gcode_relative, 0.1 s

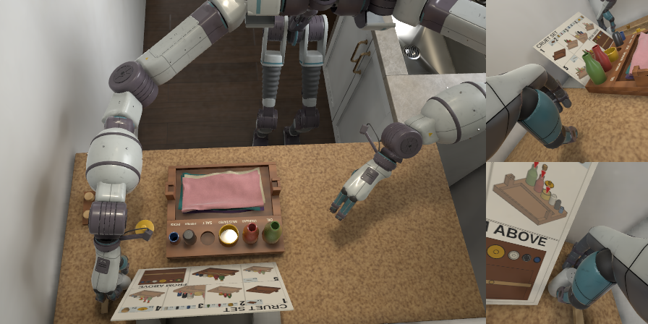R 908 -608 65, 2 1 -100, 94 -33 1, 33, tips 22 31 153, 29 85 154, 5 85 154. L 710 40 132, 23 -19 -95, -72 62 -30, 40, tips 21 -28 153, 30 -88 155, 6 -88 154. Base. Camera 1051 -296 1214, -41 4 -91, 2 100 3

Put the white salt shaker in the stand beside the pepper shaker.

T1 G91 G1 X-0.1 Y-0.4 Z2.1 A0.0 B0.0 C0.0 S18.5
T2 G91 G1 X0.0 Y0.0 Z0.0 A0.0 B0.0 C0.0 S39.8
